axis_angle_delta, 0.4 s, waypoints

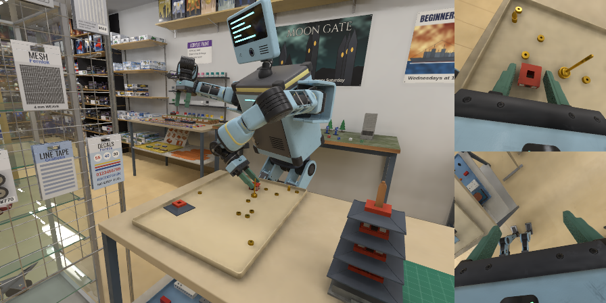R 438 -278 314, 17 0 -98, 0 -100 0, 110. L 362 224 29, -36 68 -64, 89 46 0, 50. Base. Camera 976 865 386, -58 -78 -25, -81 59 3

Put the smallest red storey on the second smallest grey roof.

right position: 0.0 0.0 0.0
left position: 0.1 0.0 -0.4; rotation: -0.63 -0.78 -0.03 0.2; gripper: 1.0
